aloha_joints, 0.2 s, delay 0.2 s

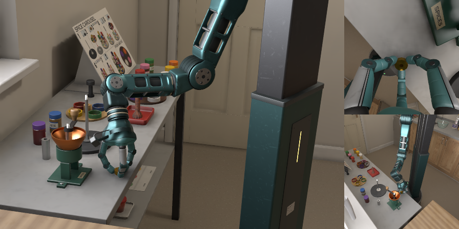R joints -64 15 78 40 -90 96, 189 383 15, 0 0 -100, 86 -51 0, 23, tips 0 -20 151, 17 10 151, -18 10 151. Torso joints 751. Base. Camera -842 1385 774, 60 -71 -38, -76 -65 4
[-1.117, 0.264, 1.367, 0.691, -1.562, 1.676, 0.16, 0.000, -0.020, 0.151, 0.017, 0.010, 0.151, -0.018, 0.010, 0.151, 0.751, 0.000, 0.000, 0.000]

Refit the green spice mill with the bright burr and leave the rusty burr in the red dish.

[-1.117, 0.263, 1.385, 0.691, -1.575, 1.686, 0.06, 0.000, -0.007, 0.145, 0.000, 0.001, 0.142, -0.002, 0.001, 0.142, 0.751, 0.000, 0.000, 0.000]
